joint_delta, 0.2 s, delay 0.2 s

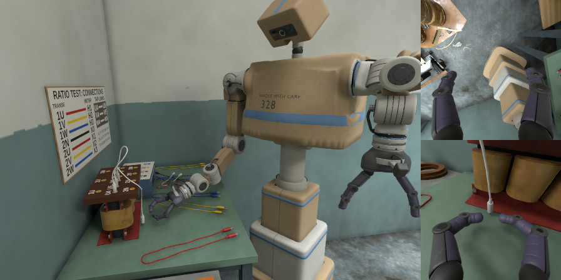R joints -5 2 -4 73 17 1 96, 473 -352 38, 91 -24 -34, -23 -97 6, 25, tips 0 -21 130, 0 21 131. L joints 120 56 -128 141 -69 0 -72, 251 332 236, 0 0 -100, 47 -88 0, 126, tips 0 75 146, 0 -74 147. Torso joints 585. Base. Camera 880 400 531, -69 -69 -23, -70 71 -3

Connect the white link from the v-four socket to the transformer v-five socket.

R569501510405488524505501t500500500i500501500 L500500500501500500500500 B500500500
